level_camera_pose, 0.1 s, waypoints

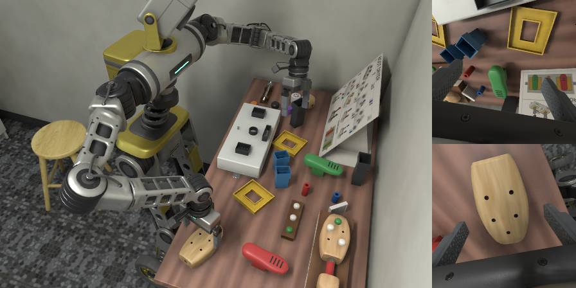R -49 960 602, 1 100 0, -78 1 63, 106. L 277 845 1038, 0 94 -33, 72 23 65, 110. Base. Camera 1037, 0 70 71, 100 1 0
R488740401501600500422501563106 L569711510500594467572523565110 B500500500

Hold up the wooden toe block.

R488748401501600500421501562106 L569711509501594467572523566110
